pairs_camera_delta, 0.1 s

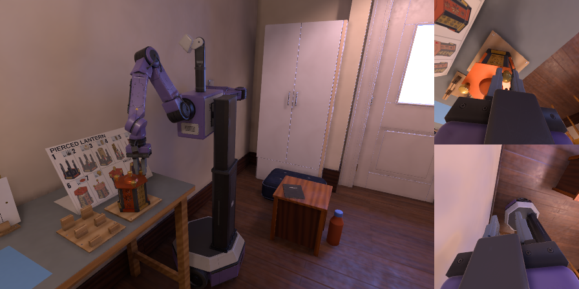R -137 -253 2027, -1 94 33, 100 3 -7, 36. L -335 117 1054, -1 94 33, 100 1 -1, 20. Base. Camera 607, 1 -94 -33

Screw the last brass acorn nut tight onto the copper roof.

R: position x=+0 y=+0 z=+0 | L: position x=+0 y=+0 z=+0 rotation rx=+0.2 ry=-16.3 rz=-5.7 grip=+15
